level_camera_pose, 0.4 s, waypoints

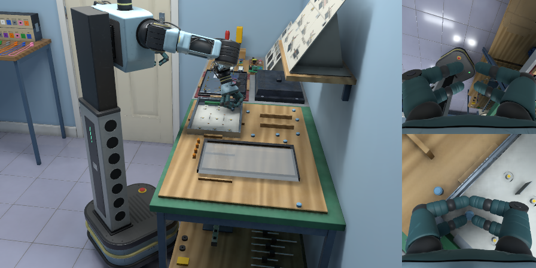R 179 742 1641, 32 86 -41, -79 0 -61, 0, tips 19 -6 109, 19 7 109, -19 12 109, -19 -11 109. L -235 664 2046, 0 100 0, 99 0 11, 15, tips 19 16 109, 19 -15 109, -19 -15 109, -19 16 109. Base. Camera 777, 1 47 88, 100 -2 0
R545685660532586459421500439000t500500500i500500500m500500500r500500500 L441666762500600500599500511015t500500500i500500500m500500500r500500500 B500500500

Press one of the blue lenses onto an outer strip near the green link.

R545686660532586459421500439000t500502499i500499499m500497498r500503498
